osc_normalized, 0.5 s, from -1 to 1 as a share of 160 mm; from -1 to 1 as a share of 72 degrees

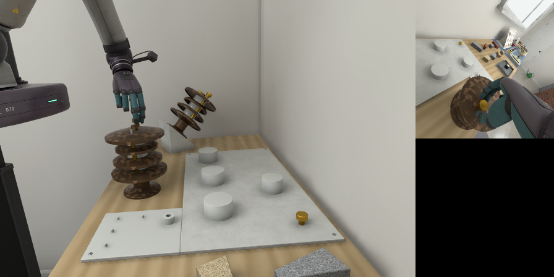R 330 209 1035, 0 0 -100, 66 -75 0, 29, tips 15 25 124, 24 69 125, 6 69 125, -10 40 64, -22 39 59. Base. Camera 771 -494 1197, -29 91 -28, 95 29 -5

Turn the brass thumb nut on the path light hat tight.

[-0.004, 0.000, -0.001, -0.001, -0.001, 0.794, 0.40, 0.000, 0.000, 0.000, 0.000, 0.000, 0.000, 0.000, 0.000, 0.000, 0.000, 0.000, 0.007, 0.000, 0.000, 0.000, 0.000, 0.000, 0.000]
